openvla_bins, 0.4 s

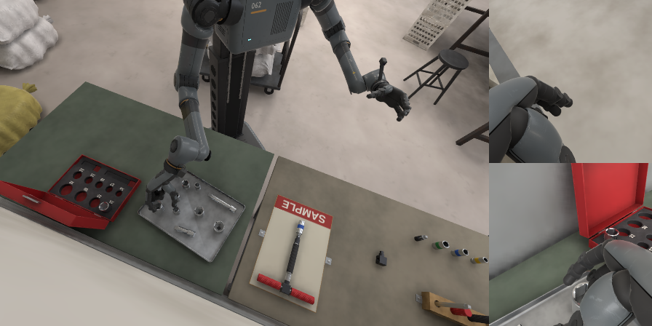R -282 147 774, 8 89 45, -98 14 -11, 32, tips 17 13 124, 26 79 125, 6 44 75, -13 41 66. L 491 -207 762, -67 50 -56, -74 -53 42, 96, tips 17 13 122, 29 -106 124, 6 -107 125, -18 -107 121. Base. Camera 854, 11 -48 -87

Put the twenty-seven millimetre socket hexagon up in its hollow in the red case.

199 133 135 128 123 119 84 128 128 128 128 128 128 128 128 128 128 128 128 128 128 128 128 128 128 255 128 128 128 128 128 128 128 128 128 128 128 128 128 128 128
